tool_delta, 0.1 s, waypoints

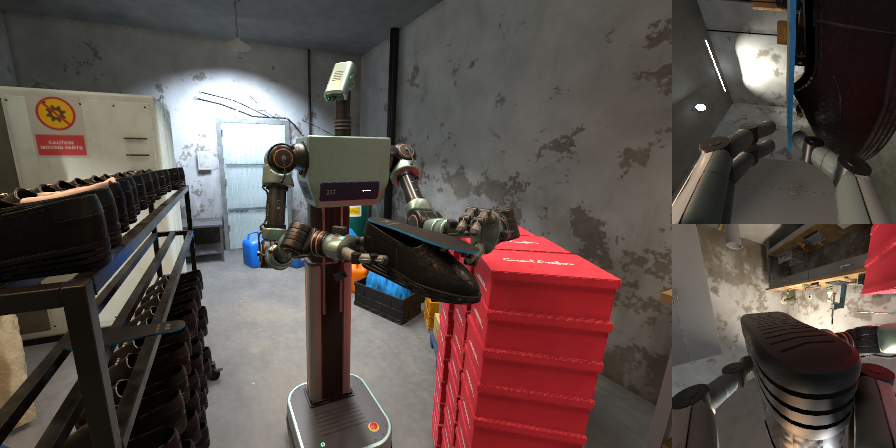R 109 194 596, 86 -1 -51, 51 3 86, 60, tips 0 -40 145, 12 38 146, -12 37 146. L 231 140 513, -65 -6 -76, -6 100 -2, 17, tips 0 17 146, 12 -17 147, -12 -17 147. Camera 407, 0 21 98, 100 0 0

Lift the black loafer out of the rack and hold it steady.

R498501500500500501485t500534490i500479496m500469492 L500499512500500500494t500495498i500504499m500504499
